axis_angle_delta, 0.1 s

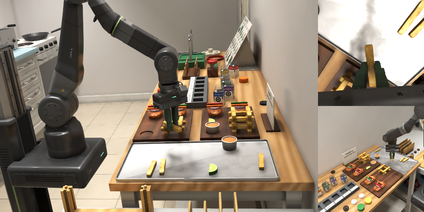R 482 -28 96, 0 -1 -100, -71 -71 0, 14. Base. Camera 698 -1141 580, -21 92 -34, 98 19 -9

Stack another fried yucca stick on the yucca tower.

position: -0.7 5.4 0.4; rotation: 0.01 0.01 1.00 20.0; gripper: 1.3
base: 0.0 0.0 0.0
